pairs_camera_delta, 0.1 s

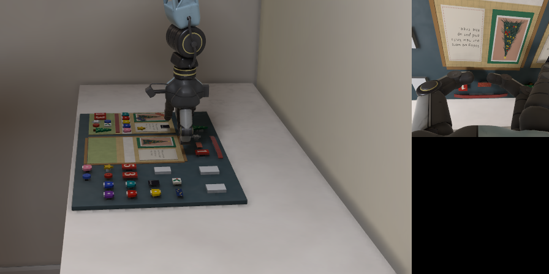R -62 3 1857, -4 91 41, -14 -41 90, 25, tips 0 -25 158, 30 125 157, 0 23 160, -30 125 157. Camera 1542, 3 -94 -34

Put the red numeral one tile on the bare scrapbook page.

position x=+38 y=+12 z=-24 rotation rx=-0.5 ry=+0.0 rz=-0.1 grip=+1 thumb thumb_x=+0 thumb_y=-1 thumb_z=+0 index index_x=+0 index_y=+1 index_z=-1 middle middle_x=+0 middle_y=+1 middle_z=+0 ring ring_x=+0 ring_y=+1 ring_z=+0
